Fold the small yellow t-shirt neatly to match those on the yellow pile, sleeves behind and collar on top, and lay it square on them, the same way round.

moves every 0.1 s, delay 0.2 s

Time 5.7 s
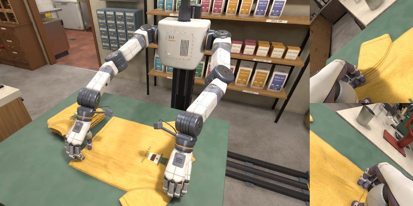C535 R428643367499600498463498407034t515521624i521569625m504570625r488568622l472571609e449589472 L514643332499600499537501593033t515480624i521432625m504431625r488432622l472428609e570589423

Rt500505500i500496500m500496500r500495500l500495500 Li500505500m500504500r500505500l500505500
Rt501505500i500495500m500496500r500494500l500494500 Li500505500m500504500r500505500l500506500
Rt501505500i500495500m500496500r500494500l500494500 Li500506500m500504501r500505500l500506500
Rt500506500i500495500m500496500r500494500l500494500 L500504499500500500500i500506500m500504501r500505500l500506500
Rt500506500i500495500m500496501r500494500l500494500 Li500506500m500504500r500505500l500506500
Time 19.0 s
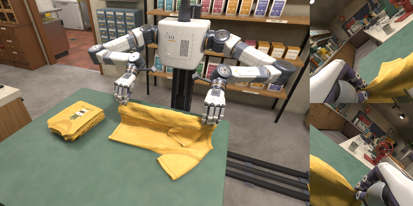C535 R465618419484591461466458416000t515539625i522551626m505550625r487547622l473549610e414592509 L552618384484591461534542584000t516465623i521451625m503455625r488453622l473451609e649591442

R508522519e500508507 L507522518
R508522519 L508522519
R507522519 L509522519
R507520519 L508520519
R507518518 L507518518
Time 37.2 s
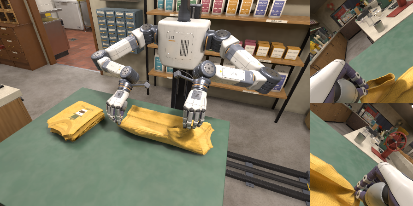C535 R459631402488594469465467412000t516542624i522553626m502547624r487547622l473549609e420598503 L531613377490596475536528589000t516457624i522450626m505451626r487453621l472451609e625593427

R504502508494500502500 L510504523496500502500
R503503508495500502500 L510507523496500502500
R503504508495500502500 L509511522496500502500
R503506507495500502500 L508514520495500502500
R503507506494500502500 L508517519495500501500
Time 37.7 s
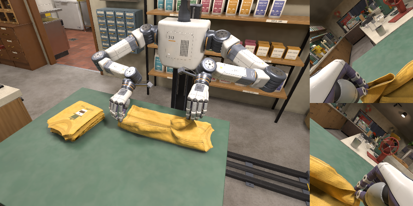C535 R460631406484590460466457416000t516542624i522553626m502547624r487547622l473549609e419601507 L536614390486593466534537587000t515457624i522450626m503451626r487453621l472451609e634594432

R502508506494500503500e500506507 L507520518496500502500
R502509506494500503500e500506506 L507522516496500502500
R502510505495500502500 L506523514495500502500
R502510504495500502500 L505524513495500502500
R501509503495500502500 L504523510496500501500
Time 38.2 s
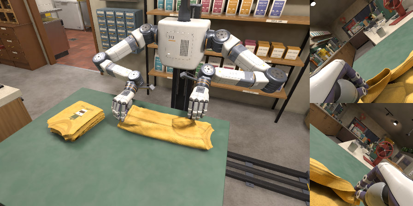C535 R461634409480585451469447421000t516542624i522553626m502547624r487547622l473549609e419605511 L540623399483589458533545583000t515457624i522450626m503451626r487453621l472451609e640599438

R501509503496500501500 L503521508497500501500e504507507
R501508502497500501500 L502517505497500501500
R501506501497500501500 L501513503498500501500
R501504501498500501500 L501510502
hold
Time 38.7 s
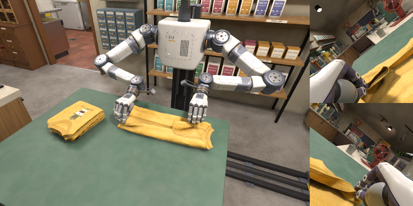C535 R462639411478580445470440426000t516542624i522553626m502547624r487547622l473549609e419609513 L542634404481586452532552579000t515457624i522450626m503451626r487453621l472451609e643605443

L500502500499500500500
hold
L500500500
hold
hold
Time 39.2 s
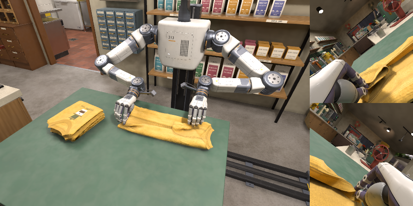C535 R462640411477579443471439427000t516542624i522553626m502547624r487547622l473549609e420610514 L542637405480585451532553579000t515457624i522450626m503451626r487453621l472451609e643606444

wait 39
L500500499
R500500501499500500500 L499501497
R500500503 L498501495499500501500
R500501504 L498500494
R500500504 L498500494
R500500504499500501500 L498501494499500500500
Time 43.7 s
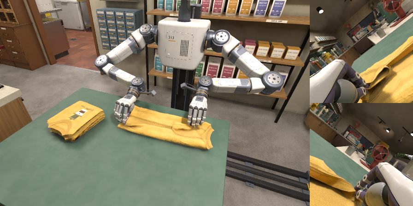C535 R462640411477579443471438427000t516542624i522553626m502547624r487547622l473549609e420611514 L542637403480584450531554578000t515457624i522450626m503451626r487453621l472451609e643606444

R501500503 L498501494498500500500
R501501503 L498501494
R501501503 L498501495499500501500
R500500503 L499500496
hold
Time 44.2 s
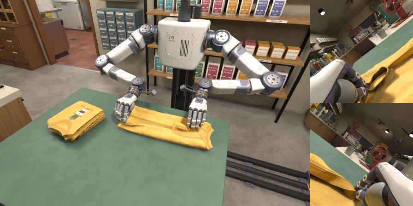C535 R462640413476578442471437428000t516542624i522553626m502547624r487547622l473549609e419611516 L541637400480583449531555577000t515457624i522450626m503451626r487453621l472451609e642607444

hold
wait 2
L501500503
L502500506
R500500501 L502500509
L503500510
